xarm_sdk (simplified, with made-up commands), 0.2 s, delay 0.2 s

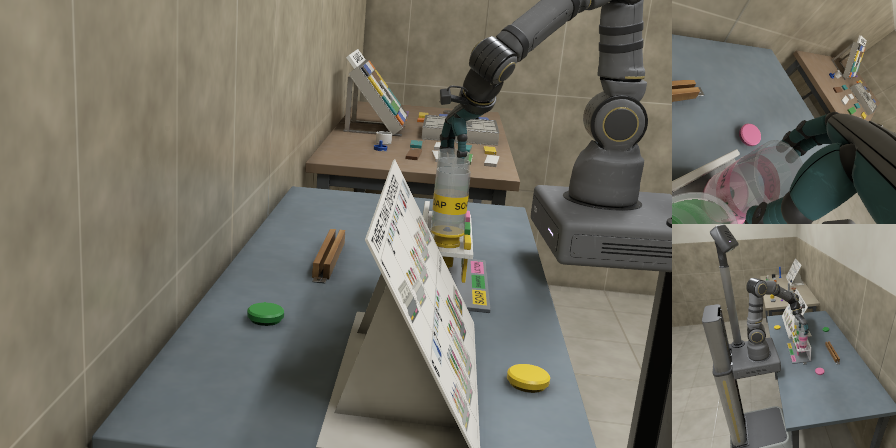R 364 66 222, 0 2 -100, 25 -97 -2, 55, tips 13 5 105, 20 73 105, 5 72 106. Base. Camera 531 1601 539, 3 -96 -29, -100 -5 6
arm.set_servo_cartesian([364.1, 66.5, 221.8, -179.1, 0.0, 14.5])
arm.set_gripper_position(584)
arm.move_thumb(12.7, 4.7, 104.5)
arm.move_index(20.3, 73.0, 105.1)
arm.move_middle(4.8, 72.4, 105.5)
base.move(0.0, 0.0, 0.0)

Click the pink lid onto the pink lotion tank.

arm.set_servo_cartesian([383.6, 63.7, 258.9, -179.1, -0.1, 13.1])
arm.set_gripper_position(850)
arm.move_thumb(12.7, -7.9, 104.6)
arm.move_index(20.3, 86.0, 105.1)
arm.move_middle(4.8, 85.3, 105.5)
